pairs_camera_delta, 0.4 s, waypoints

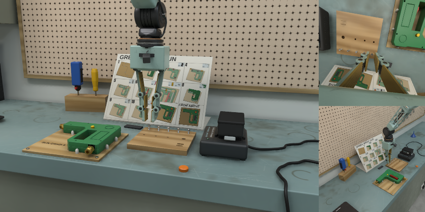R -35 30 1031, -2 97 23, -97 -8 25, 20. Camera 349, 1 -97 -24

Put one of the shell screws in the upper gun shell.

position x=-2 y=+23 z=+4 rotation rx=+0.7 ry=+0.2 rz=-0.7
